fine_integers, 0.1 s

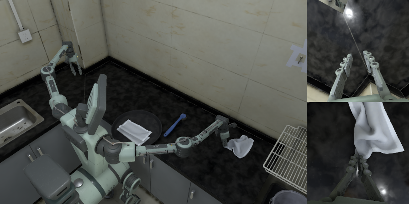R 718 -537 739, 19 -16 -97, -67 -75 0, 3. L 487 689 884, 1 -14 -99, -64 76 -11, 37. Camera -326 -827 2027, 56 48 -68, 65 -76 -1
71760,-53736,73880,28346,-10834,3583,271,48700,68914,88385,10514,-29074,2078,3699

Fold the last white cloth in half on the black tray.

71437,-52961,77460,28054,-11714,4677,431,48665,68904,88393,10518,-29074,2077,3699
